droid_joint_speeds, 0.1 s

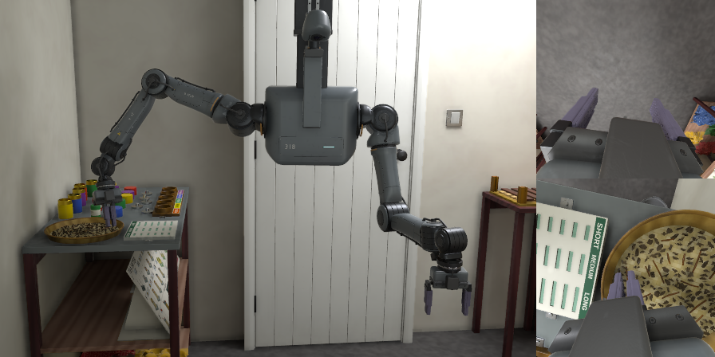R joints 25 119 -102 90 2 39 55, 97 -715 886, 29 18 -94, 53 -85 -1, 10. L joints 15 5 14 84 7 -99 -22, 502 383 762, 0 0 -100, 0 -100 0, 94. Torso joints 418. Base. Camera 2040 -65 1439, -98 -4 -19, -4 100 1

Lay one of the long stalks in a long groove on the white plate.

[0.02, -0.16, -0.09, -0.10, 0.07, -0.03, -0.07, 0.89, 0.00, 0.00, 0.00, 0.00, 0.00, 0.00, 0.00, 0.00, 0.001, 0.000, 0.000, 0.00]
